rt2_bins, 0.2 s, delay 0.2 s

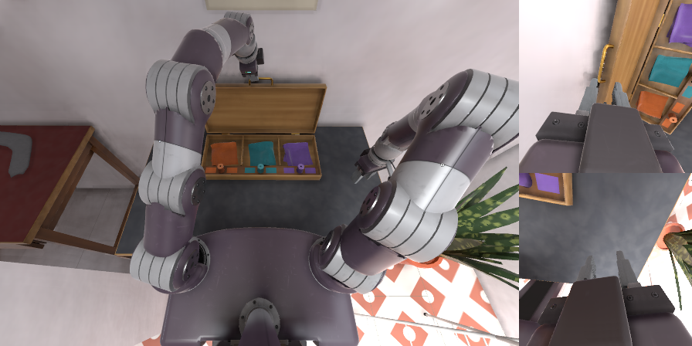R 352 -368 954, 1 0 -100, 33 -94 0, 40. L 665 17 1152, 52 -14 -84, -85 -3 -53, 29. Base. Head 0 60. Camera 10 -2 1577, 50 0 -87, 0 -100 0

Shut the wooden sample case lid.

0 128 128 128 128 128 128 145 134 125 118 128 128 128 175 128 128 128 128 128
